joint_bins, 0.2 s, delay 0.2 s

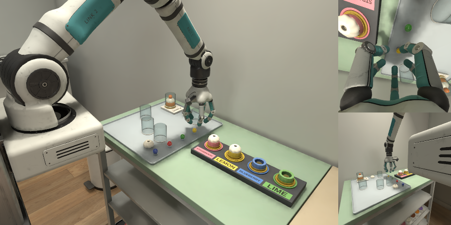R joints -5 44 96 0 40 -55, 625 48 83, 0 0 -100, 50 87 0, 49, tips 0 -32 146, 31 -10 146, 19 26 146, -19 26 147, -30 -10 146. Torso joints 725. Base. Camera -27 -618 581, 54 71 -45, 80 -60 0

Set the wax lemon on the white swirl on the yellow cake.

127 130 127 128 127 129 78 128 128 128 128 128 128 128 128 128 128 128 128 128 128 128 128 128 128 128
